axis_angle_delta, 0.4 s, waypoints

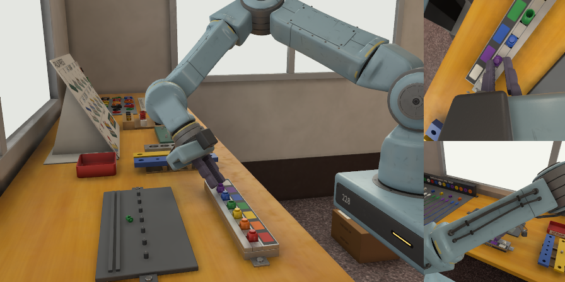R 449 -86 42, -46 46 -76, 71 71 0, 15. Base. Camera 626 693 321, -20 -95 -24, -98 21 -1

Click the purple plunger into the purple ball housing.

position: -0.1 0.0 0.6; rotation: -0.50 -0.26 -0.83 0.6; gripper: 1.5
base: 0.0 0.0 0.0
